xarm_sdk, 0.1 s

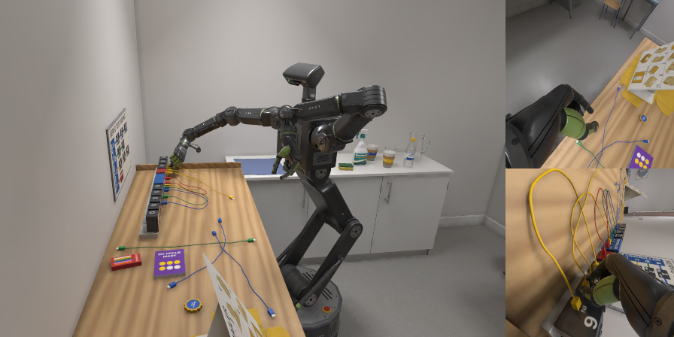R 542 -565 54, 71 -12 -70, 9 99 -8, 0, tips 19 37 124, 16 59 126, 7 45 63, -10 43 56, -22 42 51. L 370 368 330, 69 10 -71, 56 -70 44, 8, tips 14 -31 125, 16 -63 126, 7 -43 74, -10 -40 66, -22 -40 59. Base. Camera 964 1379 781, -41 -84 -35, -90 43 3
right.set_servo_cartesian([542.1, -565.4, 53.6, -173.3, 45.6, 179.8])
right.set_gripper_position(0)
right.move_thumb(18.8, 37.3, 123.7)
right.move_index(15.6, 59.5, 126.5)
right.move_middle(6.8, 44.8, 62.6)
right.move_ring(-10.1, 43.4, 55.7)
right.move_little(-21.7, 41.7, 50.8)
left.set_servo_cartesian([370.3, 367.9, 330.2, 148.3, -33.2, 57.0])
left.set_gripper_position(66)
left.move_thumb(14.4, -30.7, 124.7)
left.move_index(15.7, -63.0, 125.5)
left.move_middle(6.6, -43.4, 74.3)
left.move_ring(-9.9, -40.4, 66.2)
left.move_little(-21.5, -39.6, 59.3)
base.move(0.0, 0.0, 0.0)

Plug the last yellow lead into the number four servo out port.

right.set_servo_cartesian([539.0, -564.4, 52.5, -172.4, 45.4, 180.9])
right.set_gripper_position(2)
right.move_thumb(17.7, 60.0, 113.9)
right.move_index(20.8, 30.6, 113.8)
right.move_middle(6.8, 44.3, 63.2)
right.move_ring(-10.2, 43.2, 55.6)
right.move_little(-21.1, 41.1, 51.1)
left.set_servo_cartesian([371.7, 367.3, 330.0, 148.2, -33.2, 57.1])
left.set_gripper_position(70)
left.move_thumb(14.6, -30.7, 124.7)
left.move_index(16.0, -63.1, 125.3)
left.move_middle(6.6, -43.5, 73.5)
left.move_ring(-9.9, -40.5, 65.9)
left.move_little(-21.3, -39.6, 59.4)
base.move(0.1, -0.1, 0.0)
